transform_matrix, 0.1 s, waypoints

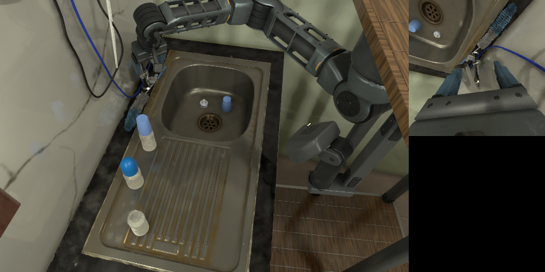R 921 -186 232, 23 -31 -92, 79 61 -1, 76. Camera 653 550 868, 7 -59 -81, -99 -11 0
matrix: -0.567 0.790 0.232 0.921 0.728 0.613 -0.307 -0.186 -0.385 -0.005 -0.923 0.232; gripper: 0.076

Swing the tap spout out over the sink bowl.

matrix: -0.522 0.826 0.211 0.931 0.761 0.563 -0.321 -0.179 -0.384 -0.007 -0.923 0.232
